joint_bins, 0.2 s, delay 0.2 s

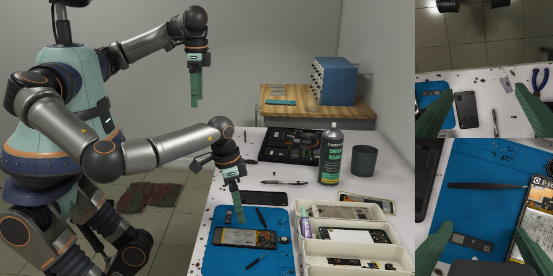R joints 66 34 -70 83 65 -82 34, 548 -178 38, 21 7 -98, 19 -98 -3, 80. L joints 113 17 -89 89 112 -98 74, 410 32 276, 0 0 -100, 0 100 0, 80. Torso joints 268. Camera 588 -1067 563, -13 93 -35, 99 13 -1

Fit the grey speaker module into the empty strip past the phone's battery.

132 125 130 117 136 114 132 255 128 128 128 128 128 128 128 255 128
